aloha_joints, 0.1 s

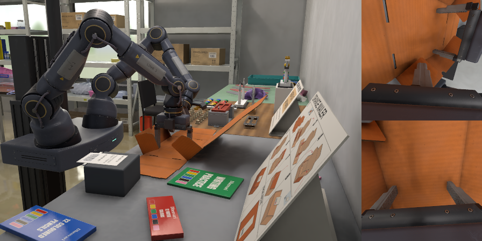R joints -15 48 9 92 -32 54 -43, 482 -41 835, 0 0 -100, 100 -5 0, 110. L joints 19 39 15 104 26 52 -33, 432 87 867, -12 -78 -62, -10 -61 79, 0. Torso joints 456. Base. Camera 837 -1050 1195, -30 92 -24, 95 31 1
[0.338, 0.687, 0.267, 1.810, 0.453, 0.915, -0.572, 0.00, -0.267, 0.832, 0.166, 1.602, -0.564, 0.936, -0.746, 1.00, 0.456, 0.000, 0.000, 0.000]

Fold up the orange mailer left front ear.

[0.340, 0.686, 0.277, 1.853, 0.465, 0.874, -0.588, 0.00, -0.266, 0.839, 0.162, 1.605, -0.568, 0.927, -0.744, 1.00, 0.455, 0.000, 0.000, 0.000]
